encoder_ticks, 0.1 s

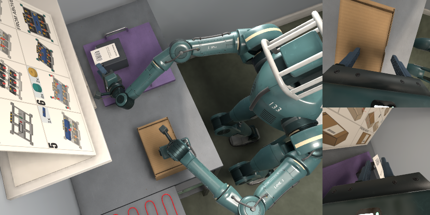R joints 93 13 -131 43 -137 89 34, 685 -395 928, 32 -94 -15, -10 -20 98, 30. L joints 91 28 -86 90 -79 77 -26, 488 29 910, -1 -34 -94, -100 -5 3, 90. Torso joints 298. Base. Camera 594 409 2301, -7 -37 -93, -95 30 -4
3101,2202,557,2542,485,3060,2433,30,3088,2362,1067,3067,1154,2927,1755,90,298,0,0,2048

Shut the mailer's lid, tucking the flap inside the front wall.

3101,2202,558,2542,486,3058,2433,30,3081,2360,1066,3059,1161,2929,1749,90,298,0,0,2048
